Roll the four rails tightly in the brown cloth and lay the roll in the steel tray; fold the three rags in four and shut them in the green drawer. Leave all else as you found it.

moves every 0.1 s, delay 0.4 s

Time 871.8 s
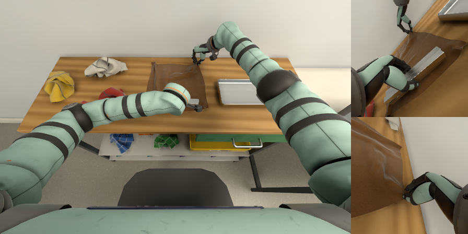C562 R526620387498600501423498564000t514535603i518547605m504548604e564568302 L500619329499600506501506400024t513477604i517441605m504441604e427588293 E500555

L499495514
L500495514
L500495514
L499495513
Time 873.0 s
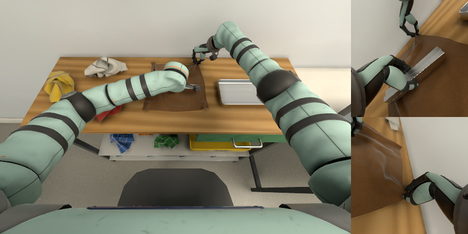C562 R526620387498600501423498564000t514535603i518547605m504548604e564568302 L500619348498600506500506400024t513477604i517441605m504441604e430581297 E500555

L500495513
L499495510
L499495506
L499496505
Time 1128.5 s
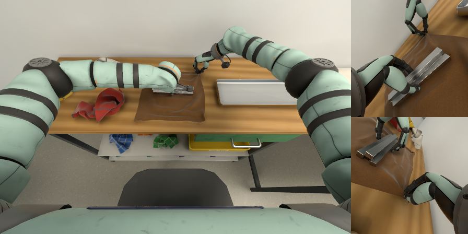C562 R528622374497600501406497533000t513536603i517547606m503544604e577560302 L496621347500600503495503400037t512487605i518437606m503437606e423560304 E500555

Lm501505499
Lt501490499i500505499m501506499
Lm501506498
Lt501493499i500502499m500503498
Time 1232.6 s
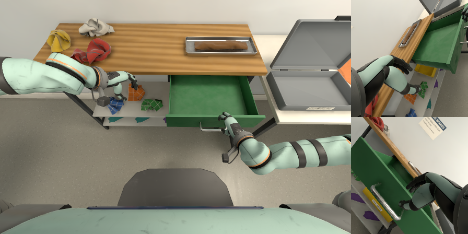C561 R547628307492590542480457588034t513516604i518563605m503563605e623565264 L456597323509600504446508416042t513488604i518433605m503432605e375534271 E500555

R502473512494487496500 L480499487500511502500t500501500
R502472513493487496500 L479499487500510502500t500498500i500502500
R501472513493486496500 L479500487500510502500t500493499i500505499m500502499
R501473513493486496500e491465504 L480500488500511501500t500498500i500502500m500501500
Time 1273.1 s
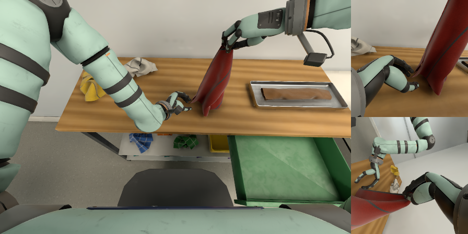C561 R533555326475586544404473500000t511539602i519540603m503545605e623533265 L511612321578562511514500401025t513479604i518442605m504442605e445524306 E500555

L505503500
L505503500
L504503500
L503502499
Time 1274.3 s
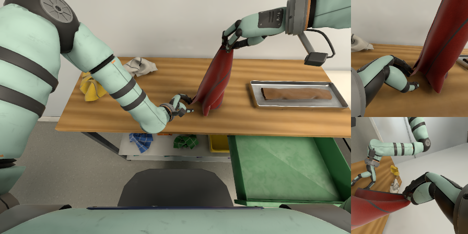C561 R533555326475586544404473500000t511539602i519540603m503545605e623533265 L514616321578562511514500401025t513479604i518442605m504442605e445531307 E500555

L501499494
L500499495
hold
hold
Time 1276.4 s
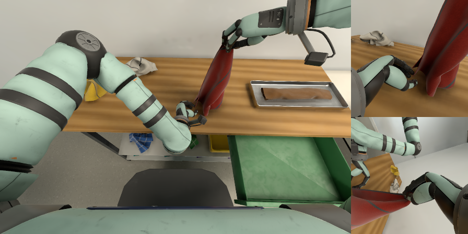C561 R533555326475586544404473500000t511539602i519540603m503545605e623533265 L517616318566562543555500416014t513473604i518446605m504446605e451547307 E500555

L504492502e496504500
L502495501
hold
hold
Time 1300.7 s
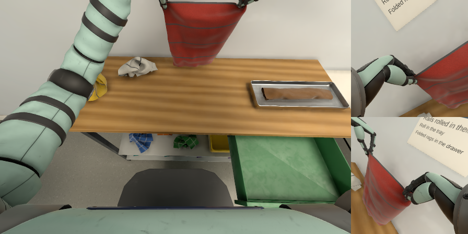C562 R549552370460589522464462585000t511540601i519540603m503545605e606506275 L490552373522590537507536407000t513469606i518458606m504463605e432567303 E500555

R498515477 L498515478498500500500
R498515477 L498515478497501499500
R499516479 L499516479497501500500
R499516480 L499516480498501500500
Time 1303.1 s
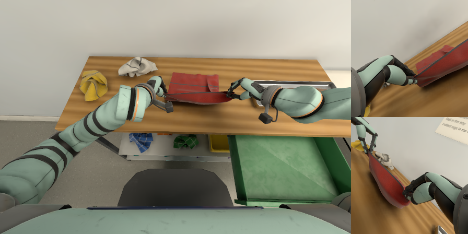C561 R547601319460589523464462585000t511540601i519540603m503545605e625527261 L488600322528593525500526403000t513469606i518458606m504463605e412604272 E500555

R499517484 L499516484500502499500e494510477
R499515486 L498514487e496507481
R499512489 L499512489e496505484
R499511490 L499511489e497505486
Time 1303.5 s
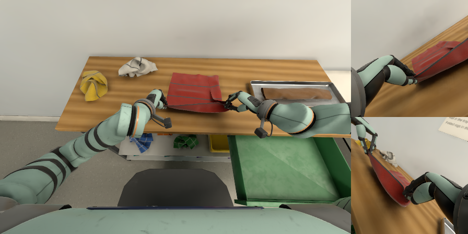C561 R547608314460589523464462585000t511540601i519540603m503545605e625531261 L488607316530592524498526403000t513469606i518458606m504463605e411608265 E500555

R499510490e501511499 L499510490e497504487
R500505493 L499506494e498502492
R500500497 Le499501498
hold
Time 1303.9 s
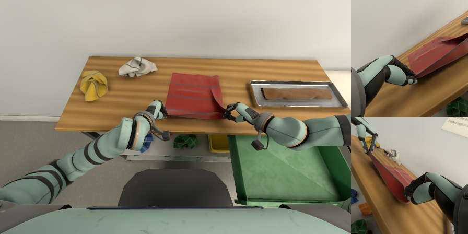C561 R547615308460589523464462585000t511540601i519540603m503545605e625536262 L488614311531592524497526403000t513469606i518458606m504463605e409612256 E500555

R499499500
hold
hold
hold
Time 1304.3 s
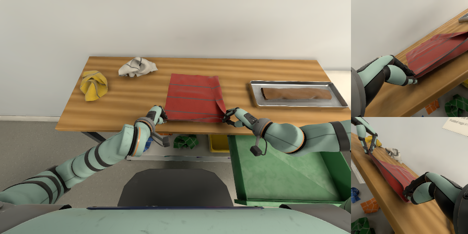C561 R547618305460589523464462585000t511540601i519540603m503545605e626539262 L488618308531592524497526403000t513469606i518458606m504463605e408613253 E500555

R500500498 L500501497
R501502497 L500503497
R501503497 L499503497
R501503497 L499503497
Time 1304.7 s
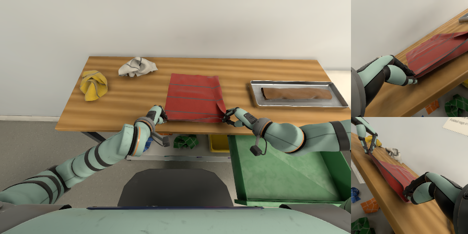C561 R547618305460589523464462585000t511540601i519540603m503545605e626539262 L488617308531592523497526403000t513469606i518458606m504463605e408613253 E500555

Rt503507497i498496498m500496497
Rt502495501i499504500m500502499
Rt502487503i499512502m500507500
Rt502485503i500513502m500507500
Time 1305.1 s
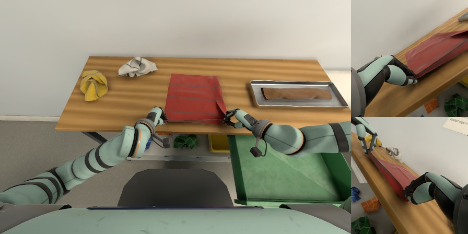C561 R547619305460589523464462585000t511540601i519540603m503545605e626540262 L488619307531592523497526403000t513469606i518458606m504463605e408613251 E500555

Rt503485503i499512502m501506500
Rt501493501m500503500
Rt500499500i500501500m500501500
Rt499498500i500501500m500502500
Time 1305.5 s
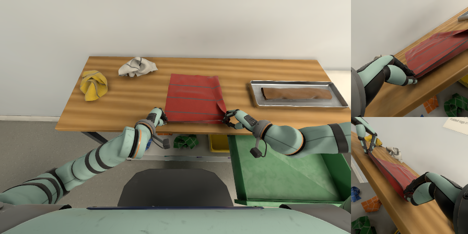C561 R547620305460589523464462585002t511534603i518547604m503549605e626540262 L488619307531592523497526403000t513469606i518458606m504463605e408613251 E500555

Rt500497500i500503500m500504500
hold
hold
R500498499t500499500
R502494498
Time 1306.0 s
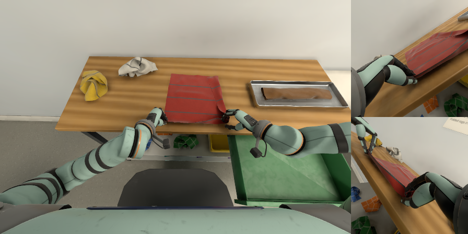C561 R547620305460589523464462585018t513524604i518555606m503554605e626540262 L488619307531592523497526403000t513469606i518458606m504463605e408613251 E500555

R504489498
R504486498
R504486498
R505487498
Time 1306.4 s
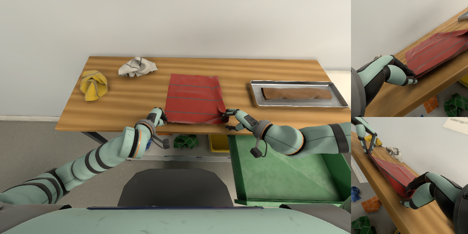C561 R548619304460589523464462585023t513522604i517558606m503557605e626540262 L488619307531592523497526403000t513469606i518458606m504463605e408613251 E500555

R505487499
R505486499
R504487498
R502492498
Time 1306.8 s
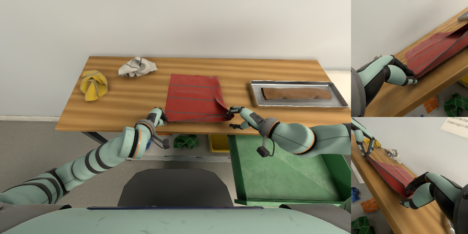C561 R550614304460589523464462585024t513521604i517558606m503558605e628535255 L488619307531592523497526403000t513469606i518458606m504463605e408613251 E500555

R500496499
hold
hold
hold
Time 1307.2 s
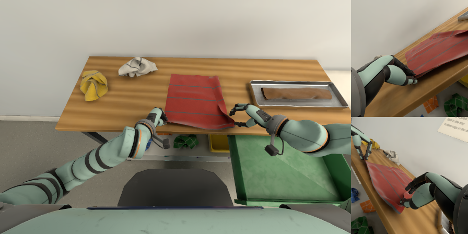C561 R552609304460589523464462585024t513521604i517558606m503558605e629532250 L488619307531592523497526403000t513469606i518458606m504463605e408613251 E500555

hold
R500499500
hold
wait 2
R496499514499500498500t500501500i500499500m500499500
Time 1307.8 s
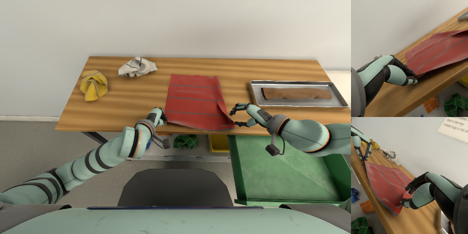C561 R552609304460589523464462585024t513521604i517558606m503558605e629532250 L488619307531592523497526403000t513469606i518458606m504463605e408613251 E500555

R493500530498501497500i500498500m500498500
R491500536498501497500t500505499i500495499e487499534 L499499499
R491500536498501497500t500502500i500498500m500498500e485496534 L499499499500500499500
R491500535497501497500t500504499i500496499e484495532
R492500535498501496500t500509498i500494498m500497499e482495531
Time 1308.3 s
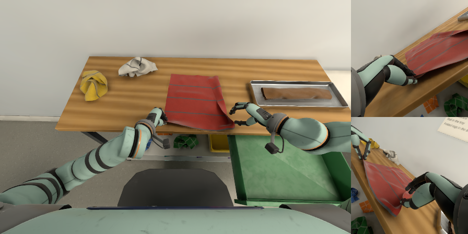C561 R552609307461589522463463585023t513521604i517558606m503557605e628532253 L488619307531592523497526403000t513469606i518458606m504463605e407613251 E500555

R491499535498501496500t499500500i500499500m500499500e481494530
R491499535498501497500t500504499i500497499m500498499e479494529
R492500535498501497500t500497501i500502501m500499500
R492501533498501497500t500502500i500499500
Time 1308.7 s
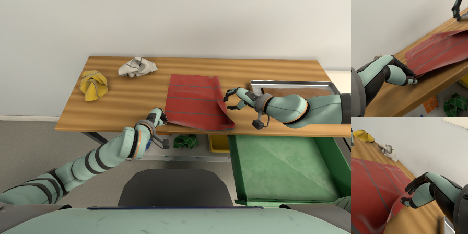C561 R549610322465592518463468587017t513525604i517554605m503555605e622531266 L488619307532592523497526403000t513469606i518458606m504463605e407613250 E500555

R492503526499500498500t500498501i500501501m500500501
R493506519t500501500
R494508516t501507498i500495498m500498499
R494509516t500502501i500497500m500495500
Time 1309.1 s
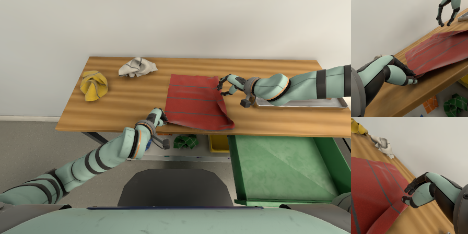C561 R545612341470594515462474589011t513528603i517551605m503553604e611528282 L488620307532592523497526403000t513469606i518458606m504463605e407613250 E500555

R493509516t500501500i500498500m500499500
R493508515t499497501i500502501m500500501
R496507509t500502500i500499500m500499500
R500506502t501510497i500494498m500496499
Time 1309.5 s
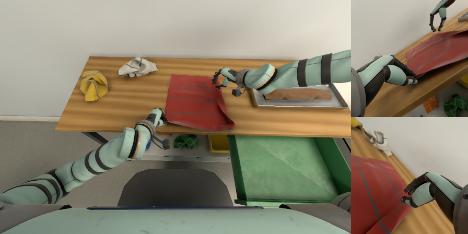C561 R543615349471595514462475589010t513529603i517551605m503553605e607531286 L488620307532592523497526403000t513469606i518458606m504463605e408613250 E500555

R501505498t500501500i500499500m500499500
R502505498t501507497i500495498m500497498
R506503499t499495502i500503502m500500501
R509500499i500503501
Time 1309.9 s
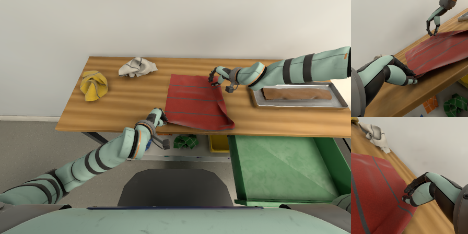C561 R540619355471595514462475589007t513530604i517549605m503551605e604536290 L488620307532592523497526403000t513469606i518458606m504463605e408613250 E500555

R511499498i500503501m500501501
R511499498
R511499499
R511499499
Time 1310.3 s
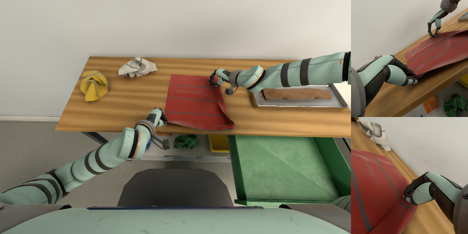C561 R542622355471595514462475589000t513535603i518546604m503548604e605539290 L488620307532592523497526403000t513469606i518458606m504463605e407613250 E500555

R512498499
R511499498
R511499499t500499500
R511498499
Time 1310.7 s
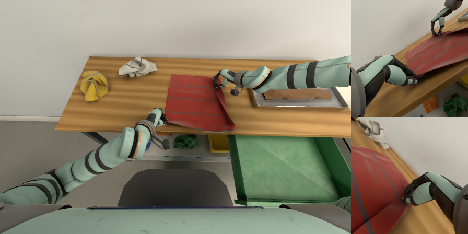C561 R547622355471595514462475589005t513531605i518549605m503549605e608540287 L488620307532592523497526403000t513469606i518458606m504463605e407613250 E500555

R512499499
R513499499
R514498498
R514498498
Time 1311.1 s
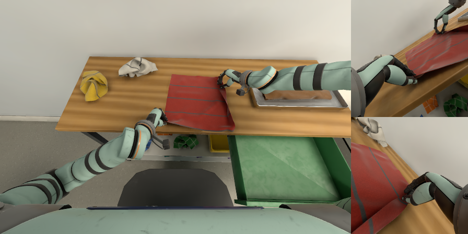C561 R553622355471595514462475589005t513531605i518549605m503548605e612541284 L488620307532592523497526403000t513469606i518458606m504463605e407613250 E500555

R513498499
R512497498t500498500i500502500m500502500
R511491495
R510484492t500497500i500503500m500503500
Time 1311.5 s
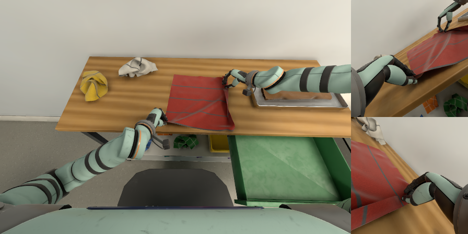C561 R558622354471595514462475589005t513530604i518549605m503548605e614542281 L488620307532592523497526403000t513469606i518458606m504463605e407613250 E500555

R509481490t500497500i500503500m500503500
R508482491i500502500
R505488494
R501495497
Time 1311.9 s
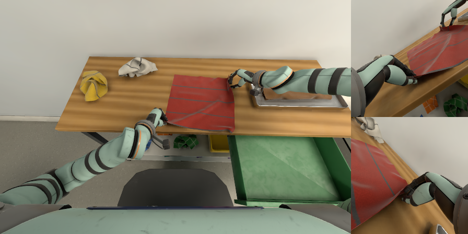C561 R564621353471595514462475589008t513529605i518550605m503550605e617541277 L488620307532592523497526403000t513469606i518458606m504463605e407613250 E500555

hold
hold
hold
R497495487502499500500t500499500i500501500m500501500
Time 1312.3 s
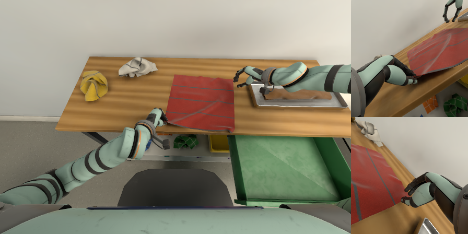C561 R567614350471595514462475589014t513526605i518552605m503553605e620536273 L488620307532592523497526403000t513469606i518458606m504463605e407613250 E500555

R495492475503497500500t500497500i500503500m500502500
R494491470503496500500m500502500
R494492470503496500500m500502500
R494492471504496501500t500498500i500502500m500502500
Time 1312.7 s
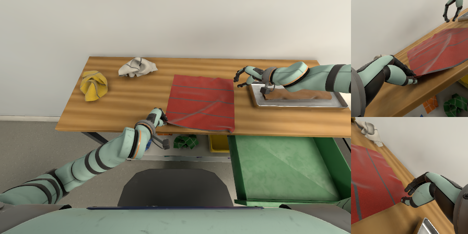C561 R567614350471595514462475589014t513526605i518553605m503553605e621535271 L488620307532592523497526403000t513469606i518458606m504463605e407613250 E500555

R495492471503496501500t500498500i500502500m500503500e509499478
R495492471503496501500t500498500i500502500e507497481
R494493472503496501500t500498500i500502500m500502500e508499479
R493497473503497501500
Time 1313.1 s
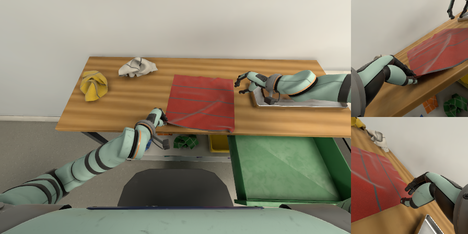C561 R565611339471594518458471586019t512523605i518555605m503555605e624534265 L488620307532592523497526403000t513469606i518458606m504463605e407613250 E500555

R493504473502497500500t500498500m500501500
R493505475502497500500i500501500m500501500
R493506475502497501500i500501500m500501500
R493506474502497501500m500501500
